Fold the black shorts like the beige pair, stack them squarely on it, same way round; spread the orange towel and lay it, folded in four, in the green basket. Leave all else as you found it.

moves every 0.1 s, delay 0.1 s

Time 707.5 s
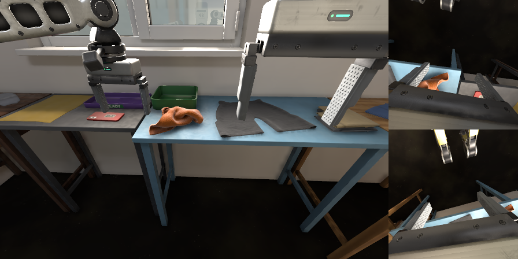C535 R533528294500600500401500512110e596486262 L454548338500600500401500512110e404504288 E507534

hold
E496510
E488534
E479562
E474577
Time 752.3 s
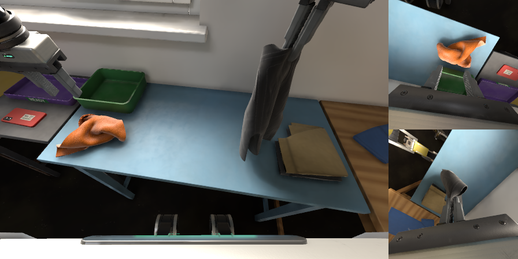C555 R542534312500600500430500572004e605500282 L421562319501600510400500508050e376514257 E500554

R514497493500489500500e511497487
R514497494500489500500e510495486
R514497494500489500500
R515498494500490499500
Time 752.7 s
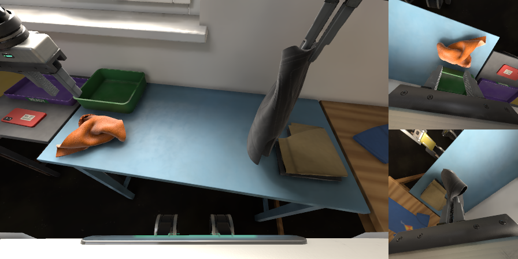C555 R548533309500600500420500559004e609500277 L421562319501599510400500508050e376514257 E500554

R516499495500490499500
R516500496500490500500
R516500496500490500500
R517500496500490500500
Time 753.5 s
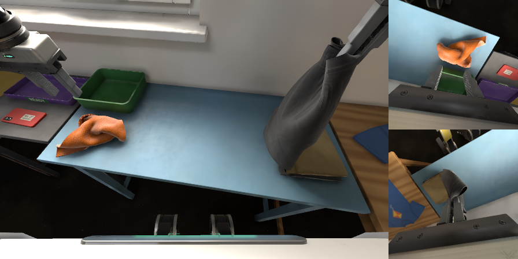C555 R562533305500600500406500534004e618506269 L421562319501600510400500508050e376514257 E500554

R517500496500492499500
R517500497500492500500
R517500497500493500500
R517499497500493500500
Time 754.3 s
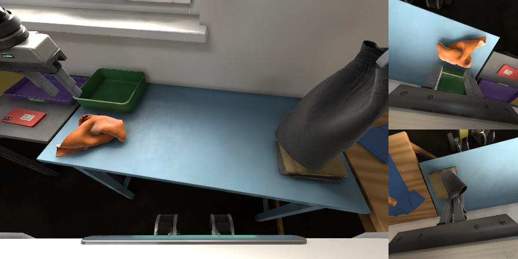C555 R577533302500600500401500511004e624510258 L421562319501600510400500508050e376514257 E500554

hold
hold
hold
R500500500
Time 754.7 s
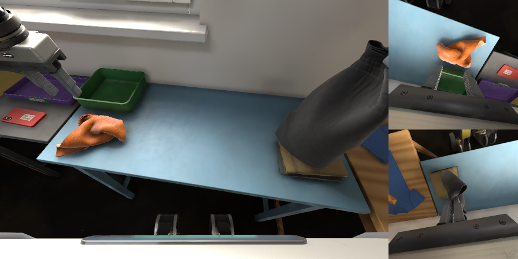C555 R578532302500600500401500511004e624510258 L421562319501600510400500508050e376514257 E500554

hold
hold
E497500
E480496
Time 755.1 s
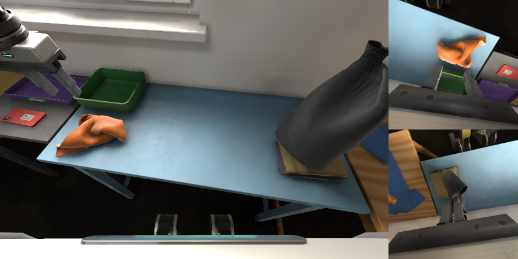C555 R578532302500600500401500511004e624510258 L421562319501600510400500508050e376514257 E500554

E450490
E415483
E388478
E377475
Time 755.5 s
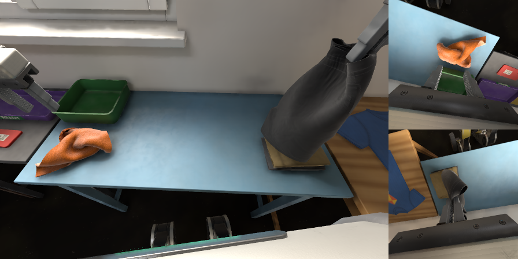C553 R565533313500600500400500494004e618510277 L407562304499600510400500491050e374514235 E490552

E384477
E409482
E444489
hold
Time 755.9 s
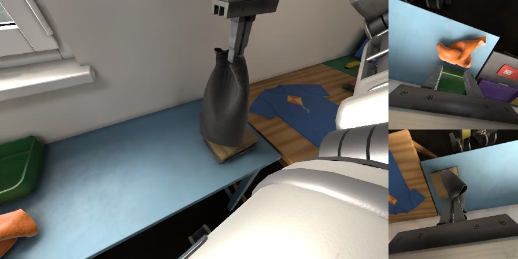C547 R514535333500600500416500445004e578513328 L382565246494600508418500442050e387517169 E460547

hold
hold
hold
hold
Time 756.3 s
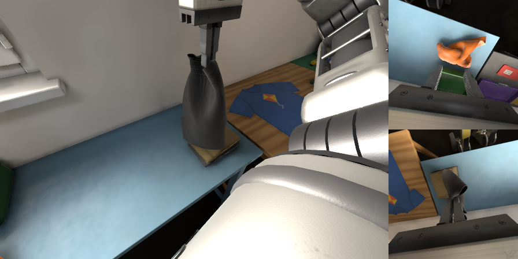C546 R508535333500600500420500440004e572513332 L382565239494600508422500438050e391517163 E457546

hold
hold
hold
R495502497
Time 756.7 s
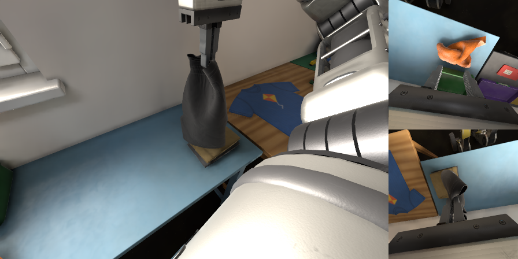C546 R508535333500600500420500440004e572513332 L382565238494600508422500438050e391517162 E457546

R491504494
R489505493
R490505494
R491506495
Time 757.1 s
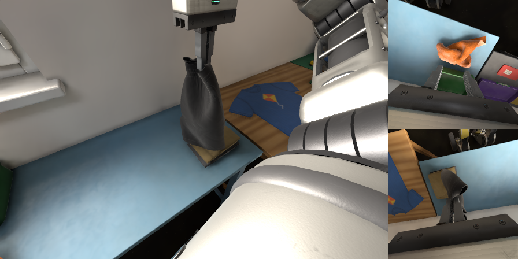C546 R505537331500600500420500440004e570512333 L382565238494600508422500438050e391517163 E457546

R493506496
R497507498
R500508501
R504509504
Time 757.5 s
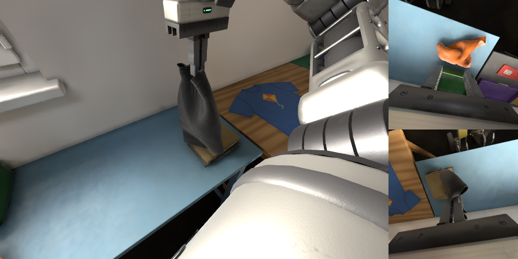C546 R502540330500600500420500440004e568512334 L382565238494600508422500438050e391517163 E457546

R507509506
R510510508
R512510509
R512509509500500501500
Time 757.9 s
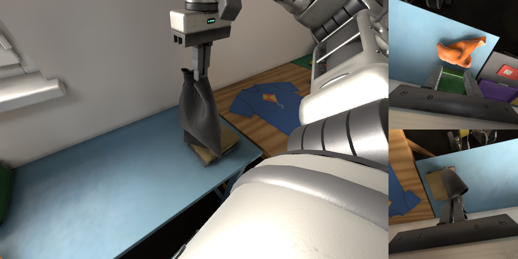C546 R505544332500600500420500440004e572515333 L382565238494600508422500438050e391517163 E457546

R512507509
R512507509499500501500
R512506509498499502500
R513506509
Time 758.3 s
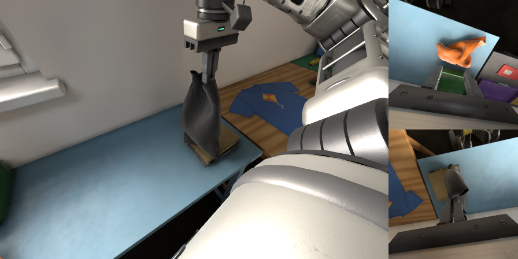C546 R510547336499600499420499440004e577519331 L382565238494600508422500438050e391517163 E457546

R513506509499500502500
R513506510499500502500
R513506510499500502500
R513506509498500502500
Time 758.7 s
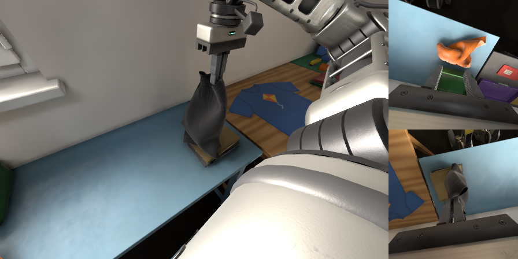C546 R515550340496600497420495440004e583523328 L382565238494600508422500438050e391517163 E457546

R513507509
R513507509499500502500
R512507509499500502500
R512507509498500502500
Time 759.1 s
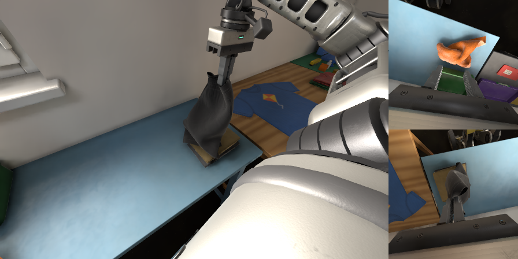C546 R521553344493600495420491441004e587526325 L382565238494600508422500438050e391517162 E457546

R512508509498500502500
R511508509499499502500
R511508508499499502500
R511507508499500502500
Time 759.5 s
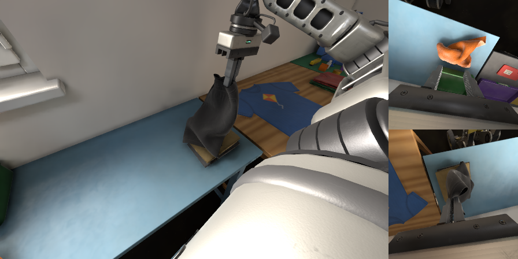C546 R526556348490599493421488441004e591529321 L381565238494600508422500438050e391517162 E457546

R511507508499500502500
R510507508499500502500
R510507507
R510507506499500501500
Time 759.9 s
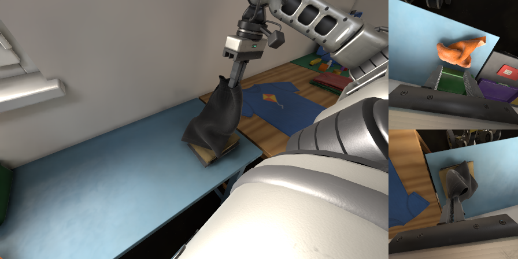C546 R530559351487599491421484441004e593531319 L381565238494600508422500438050e391517163 E457546

R509507506
R509507507499500501500
R508507506499500501500
R508506506499500501500
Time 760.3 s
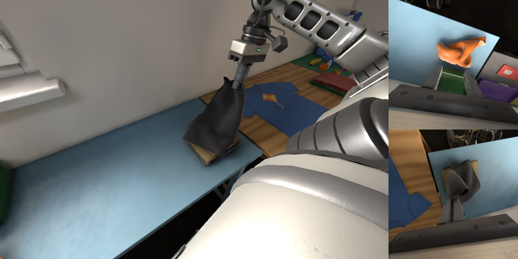C546 R534562354486598490421483441004e595532317 L382565238494600508422500438050e391517162 E457546

R507505505499500501500
R506505505
R506505504
R504503502
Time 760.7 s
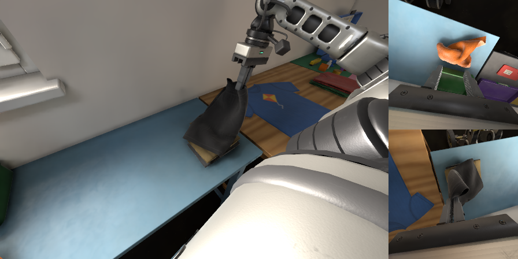C546 R537565357485598488421481442004e596532316 L381565238494600508422500438050e391517162 E457546

R501501501
hold
hold
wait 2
R497497497
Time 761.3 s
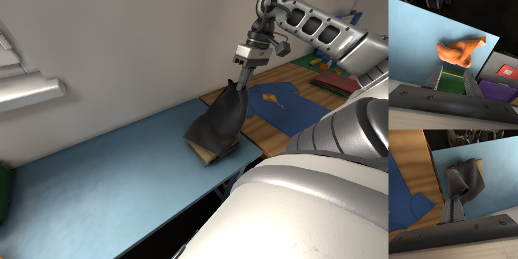C546 R538566357485598489421481442004e596532315 L382565238494600508422500438050e391517162 E457546

R494494495
R491492493
R490492492501499499500
R490492492
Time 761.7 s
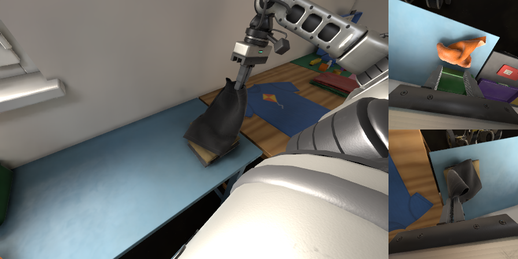C546 R535563355485598489421481441004e596532316 L382565238494600508422500438050e391517162 E457546

R490491492501500499500
R489491492
R487490491501500498500
R487489491
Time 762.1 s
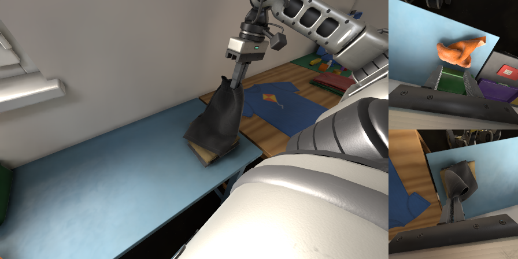C546 R531560352487599491421484441004e594531318 L381565238494600508422500438050e391517163 E457546

R486489491501500498500
R486489490501501498500
R485489490501502498500
R485488490501503498500
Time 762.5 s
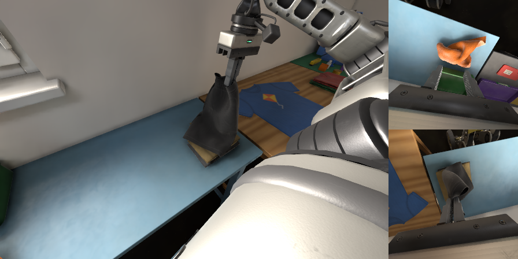C546 R525555347490599493420488442004e591529322 L382565238494600508422500438050e391517162 E457546

R484488489501503498500
R484488489501503498500
R485488490502503498500e489489507
R486489491502503498500
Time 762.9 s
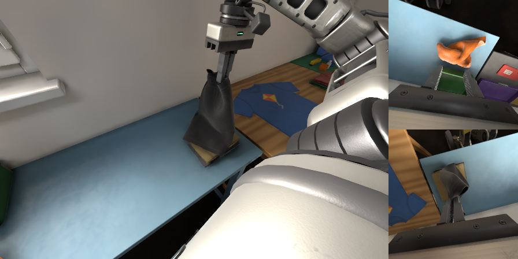C546 R518550343493600495417492445004e586526326 L382565238494600508422500438050e391517163 E457546

R487488492501504498500
R487489493501505498500
R488489495502506499500
R489490496502506499500
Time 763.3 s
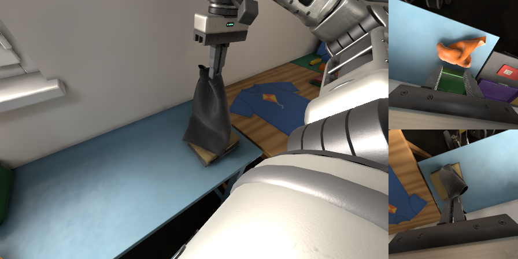C546 R513545340496600498413495451004e580521329 L382565238494600508422500438050e391517162 E457546

R490491497502506499500
R490491498502507499500
R490491498501507499500
R491492499501506499500
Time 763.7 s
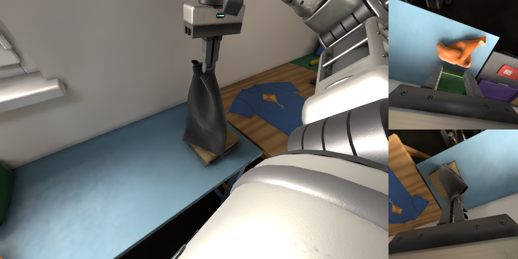C546 R508541338497600501409498459004e576517331 L382565238494600508422500438050e391517163 E457546

R492493500502505500500
R494493500502505500500
R495494500501505500500
R496496500
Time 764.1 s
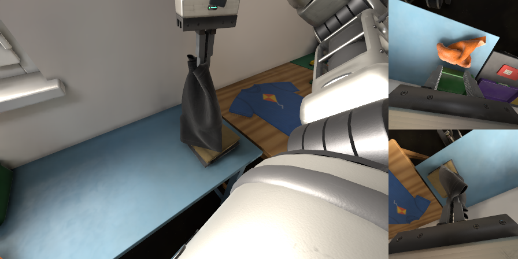C546 R505538338498600504406500467004e571514333 L382565238494600508422500438050e391517163 E457546

hold
hold
hold
hold
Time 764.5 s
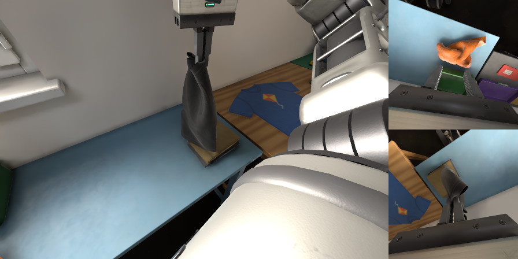C546 R504538338498600504405499467004e571514333 L381565238494600508422500438050e391517163 E457546

hold
hold
hold
hold
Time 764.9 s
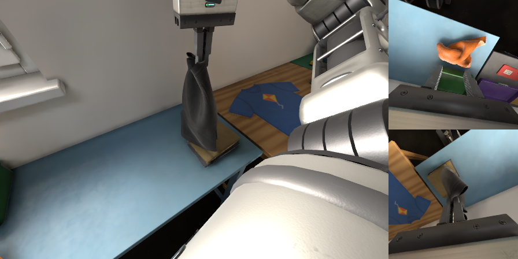C546 R504538338498600504405499467004e571514333 L382565238494600508422500438050e391517162 E457546

hold
hold
hold
hold
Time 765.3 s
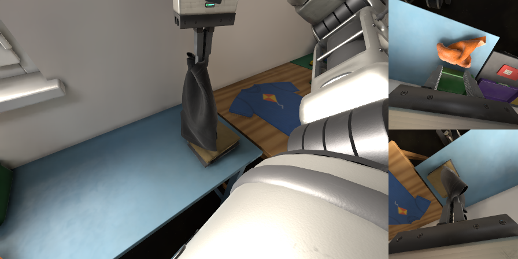C546 R504538338498600503405499467004e571514333 L382565238494600508422500438050e391517162 E457546

hold
R494500498
R489500495
R487501494
R488501494
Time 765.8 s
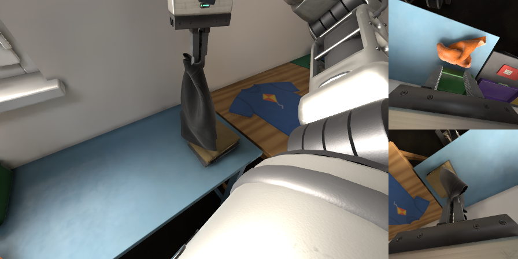C546 R502538337498600504405500467004e569513334 L382565238494600508422500438050e391517162 E457546

R491502496
R494502497
R499505500
R503507502
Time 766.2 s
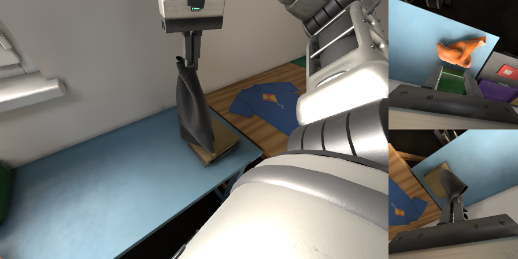C546 R498539335498600504406500467004e566512335 L382565238494600508422500438050e391517163 E457546

R508510504
R511512506
R512512507
R512511507
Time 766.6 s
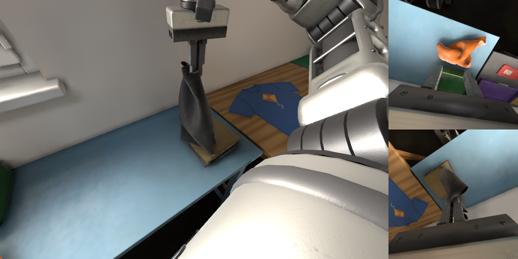C546 R502544338498600503405499467004e570516334 L381565238494600508422500438050e391517162 E457546

R513509507
R513508507499500501500
R513507506499500502500
R514506507499501502500
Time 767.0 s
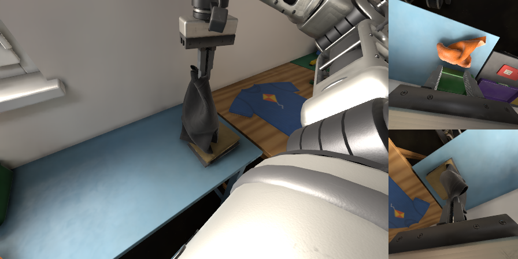C546 R508548341497600502406498467004e576519331 L382565238494600508422500438050e391517162 E457546

R515506507499501502500
R516506507498500502500
R516506507498500502500
R515506508499500502500
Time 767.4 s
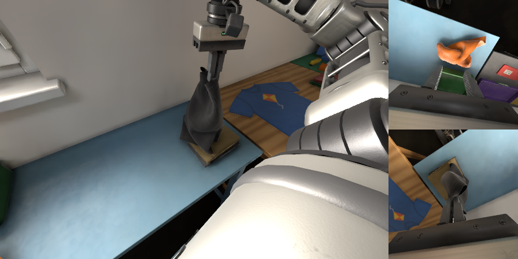C546 R514550343494600500406494467004e581523329 L381565238494600508422500438050e391517162 E457546

R515506508499500502500
R515507507499499502500
R515507507499499502500
R514508507498499502500
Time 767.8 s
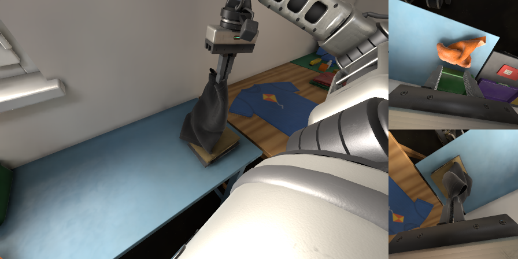C546 R520553347491600499406491467004e587526325 L381565238494600508422500438050e391517162 E457546

R514507507498499502500
R514507507499499502500
R513507507499498502500
R513508507499498502500
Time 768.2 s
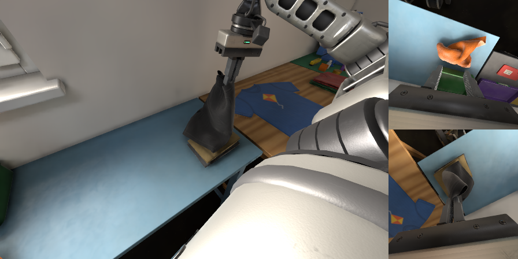C546 R526556350488599496407487465004e591529321 L381565238494600508422500438050e391517162 E457546

R513508507499499502500
R513507507499499502500
R512506506499499502500
R511507506499499501500
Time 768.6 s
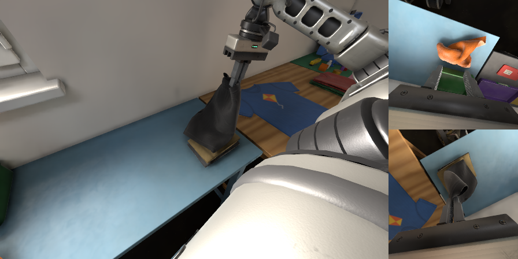C546 R532560353485599494409484463004e595531317 L382565238494600508422500438050e391517162 E457546

R511507506499498501500
R511506506
R511506506500499501500
R510506505500499501500e502506496
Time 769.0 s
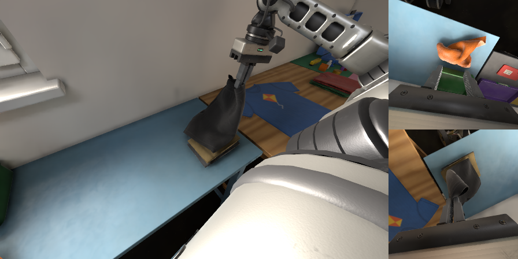C546 R536562355484598493409483461004e597532315 L381565238494600508422500438050e391517162 E457546

R509505505499499501500
R508505505499499501500
R508505504500499501500
R507504504500499501500
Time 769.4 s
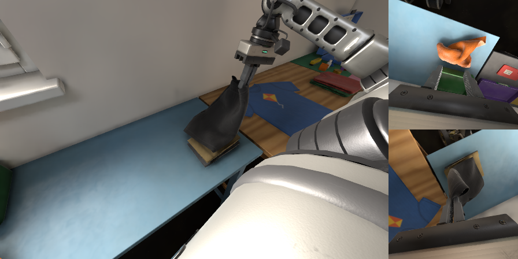C546 R540565358483598492410481460004e598534313 L382564238494600508422500438050e391517163 E457546

R504502502
R501501501
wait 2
R502500500
R504500499
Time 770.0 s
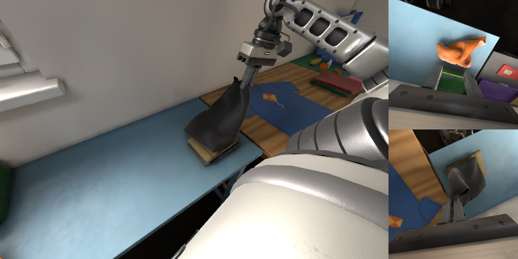C546 R541565358482598492411481459004e598534313 L381564238494600508422500438050e391517163 E457546

R506500499500501501500
R507500499500502500500
R507500499
R507500499500501500500
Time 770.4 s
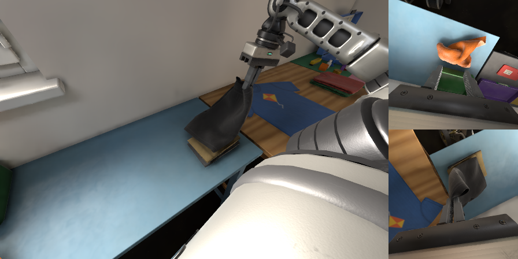C546 R544565358482598492410481461004e600535311 L382564238494600508422500438050e391517163 E457546

R507500499500502501500
R507501499
R506501500499501500500
R505500500
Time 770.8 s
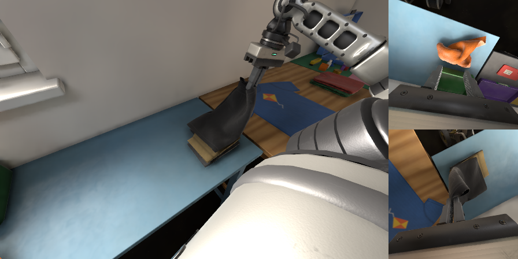C546 R547566358481598493409480462004e601535309 L382564238494600508422500438050e391517163 E457546

R500501499500500499500
R496503498501499498500
R493504498502497497500
R491504498502496497500
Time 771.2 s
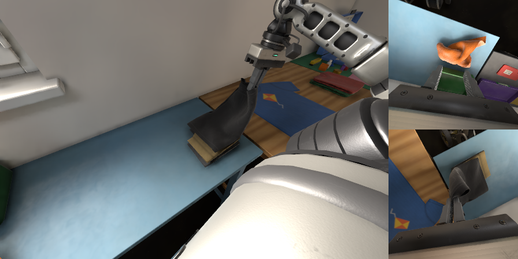C546 R547566357483598493409482462004e601535309 L381564238494600508422500438050e391517163 E457546

R490504497502496496500
R489504496502496496500
R488504495502496496500
R488504495502496496500
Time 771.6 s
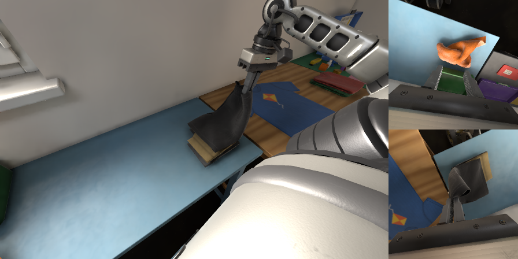C546 R543568356489599495411488456004e599534312 L382564238494600508422500438050e391517163 E457546

R487504494502496496500
R487503494502496496500
R487503494502496496500
R487503494502496496500
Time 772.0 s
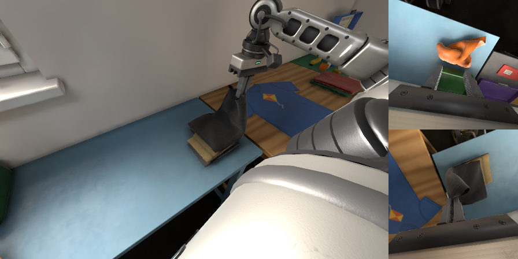C546 R538570354496600498413495451004e597533314 L382564238494600508422500438050e391517163 E457546

R488502493502497496500
R489502494502497496500
R490501495502497497500
R491501495502498497500
